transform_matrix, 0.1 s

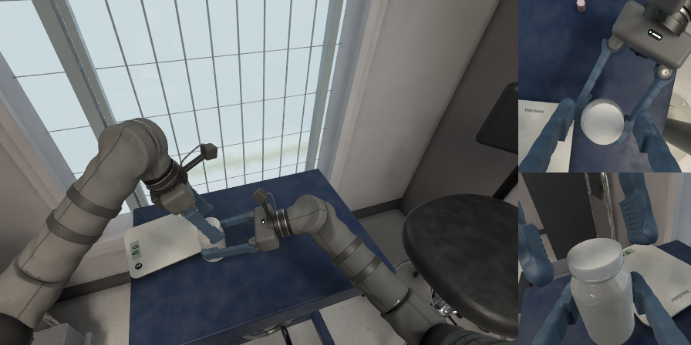R 501 -36 886, 25 91 -31, 96 -27 0, 54. L 501 -43 955, 3 -38 -93, -100 -10 0, 70. Camera 100 -26 1435, 72 -24 -65, -31 -95 0
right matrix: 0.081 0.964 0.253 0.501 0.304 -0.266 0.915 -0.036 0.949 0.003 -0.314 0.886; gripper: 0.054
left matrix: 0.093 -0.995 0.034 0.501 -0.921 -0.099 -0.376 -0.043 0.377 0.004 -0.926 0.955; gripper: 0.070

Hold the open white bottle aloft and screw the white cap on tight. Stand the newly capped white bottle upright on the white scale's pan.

right matrix: 0.081 0.964 0.254 0.501 0.304 -0.267 0.915 -0.036 0.949 0.003 -0.314 0.887; gripper: 0.048
left matrix: 0.098 -0.994 0.045 0.499 -0.919 -0.108 -0.378 -0.032 0.381 -0.004 -0.925 0.990
